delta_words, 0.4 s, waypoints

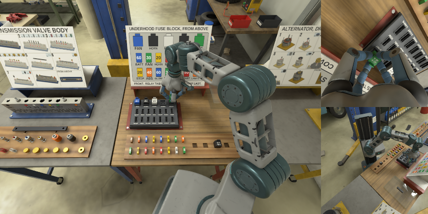R 63 571 476, 0 100 0, -100 0 -1, 22, tips 0 -20 156, 20 0 156, 0 21 157, -21 0 157. Base. Head 29 54. Camera 676, 0 81 58, 100 0 0

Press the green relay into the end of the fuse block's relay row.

R right 1 down 14 close 14t500512494i480500489m500479489r521500489 B500500501
